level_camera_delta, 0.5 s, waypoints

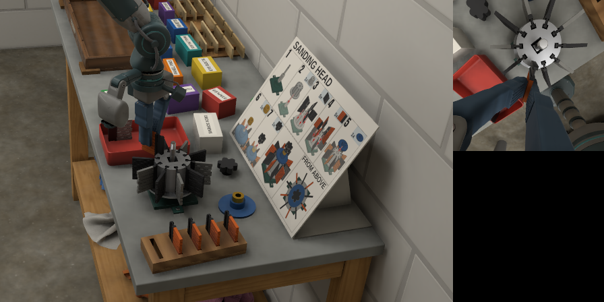R -105 874 1341, 0 100 0, -59 0 -80, 5. Camera 993, 5 55 83, 100 -8 0

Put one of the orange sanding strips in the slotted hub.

R501548501500500501511
